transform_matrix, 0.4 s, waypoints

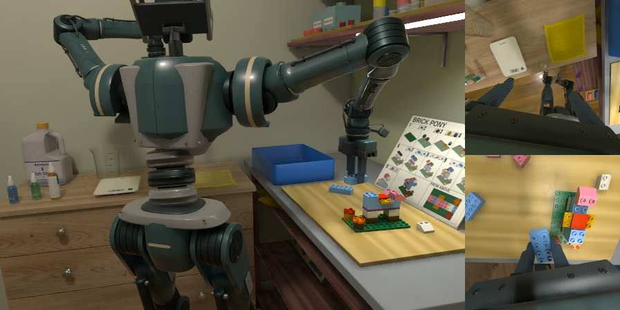R 235 -464 131, 0 1 -100, -72 -69 0, 30. L 380 260 402, 0 0 -100, 0 -100 0, 110. Base. Camera -897 -471 465, 92 32 -23, 32 -95 -4
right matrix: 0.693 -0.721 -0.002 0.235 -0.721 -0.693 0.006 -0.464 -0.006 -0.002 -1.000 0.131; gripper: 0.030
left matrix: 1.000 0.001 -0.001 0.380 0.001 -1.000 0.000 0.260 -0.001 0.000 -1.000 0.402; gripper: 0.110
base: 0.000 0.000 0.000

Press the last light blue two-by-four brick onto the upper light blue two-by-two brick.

right matrix: 0.435 -0.900 -0.010 0.177 -0.900 -0.435 0.004 -0.502 -0.008 0.008 -1.000 0.136; gripper: 0.000
left matrix: 1.000 0.001 0.000 0.380 0.001 -1.000 0.000 0.260 0.000 0.000 -1.000 0.402
